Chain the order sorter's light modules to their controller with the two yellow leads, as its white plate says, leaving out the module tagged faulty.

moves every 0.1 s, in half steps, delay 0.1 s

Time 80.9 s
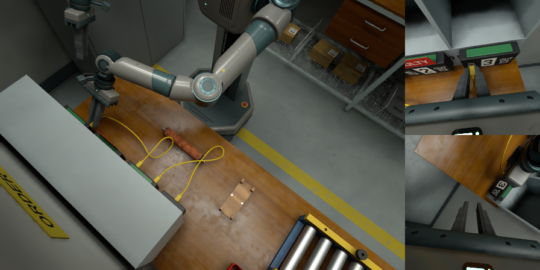C566 R397698418480587454487451414022e386661527 L407727361462580453422500563014e516681375

hold
hold
L505498502500500500516
hold
hold
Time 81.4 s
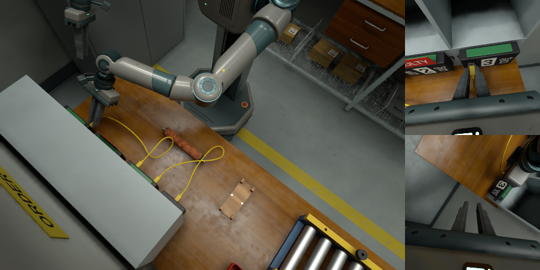C566 R397698418480587454487451414022e386661527 L407727361462580453422500563018e516681375

hold
L504496501
L505492502
L509484507
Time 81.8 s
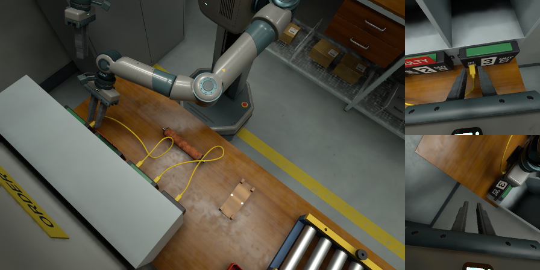C566 R397698418480587454487451414022e386661527 L407727362462580453422500563030e516681375

L513474514
L526462519
L540452524
L566446519
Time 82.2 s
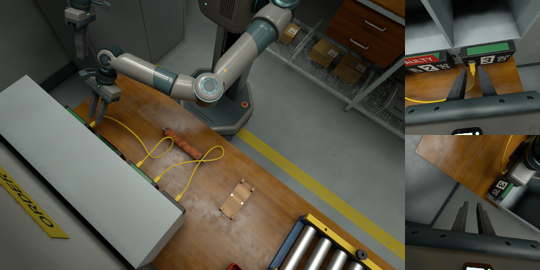C566 R397698418480587454487451414022e386661527 L410723364462580453422500563030e517680374

L593446512502500499500
L616452500503500497500
L630460491505500496500
L636470482
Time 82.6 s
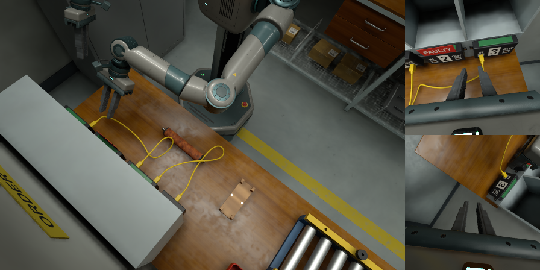C566 R397698418480587454487451414022e386661527 L424714366462580454423500563030e525678366

L638480475505500496500
L636486472
L637490467504500494500
L636496465
